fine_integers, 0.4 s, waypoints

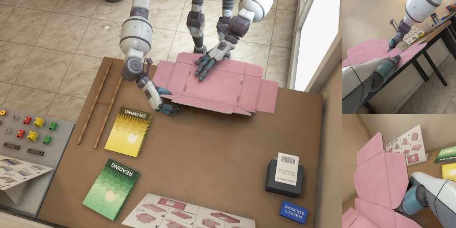R 837 37 848, -20 82 -53, 97 24 -1, 0, tips 20 53 152, 30 68 154, 5 64 154. L 569 114 732, 45 -15 -88, -82 31 -47, 34, tips 72 -128 92, 38 -177 120, 7 -188 127. Base. Camera 1433 286 2087, -39 -20 -90, -28 96 -8
83696,3741,84829,-13817,-17522,-7571,0,2021,5339,15222,3005,6809,15446,541,6430,15442,56910,11412,73204,-15877,22909,-5584,3401,7198,-12828,9156,3763,-17693,11973,653,-18845,12679,0,0,0

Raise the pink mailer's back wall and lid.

83965,3725,84703,-13831,-17518,-7542,0,2121,5533,15224,2986,6683,15364,552,6333,15386,56984,11435,72316,-16055,23164,-5050,3178,7206,-12775,9249,3672,-17478,12269,652,-18389,13199,10,4,-1
